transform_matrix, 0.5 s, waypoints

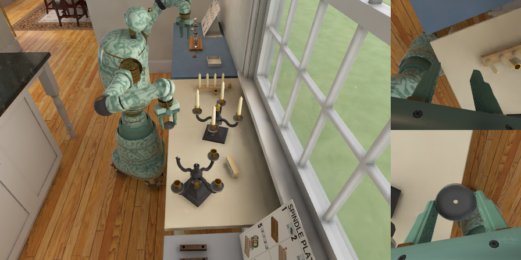R 289 -555 217, 3 -1 -100, -93 -37 -2, 55. L 408 216 337, 0 0 -100, 82 -58 0, 44. Base. Camera 346 -1482 1023, 6 73 -68, 100 -8 0
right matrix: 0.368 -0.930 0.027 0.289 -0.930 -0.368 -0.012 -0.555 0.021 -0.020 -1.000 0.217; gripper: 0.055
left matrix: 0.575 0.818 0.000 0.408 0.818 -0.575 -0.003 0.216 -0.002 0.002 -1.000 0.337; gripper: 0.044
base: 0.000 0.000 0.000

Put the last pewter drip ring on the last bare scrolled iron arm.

right matrix: -0.007 -1.000 0.028 0.316 -0.999 0.006 -0.031 -0.678 0.031 -0.028 -0.999 0.195; gripper: 0.045
left matrix: 0.575 0.818 0.000 0.409 0.818 -0.575 -0.003 0.216 -0.002 0.001 -1.000 0.337
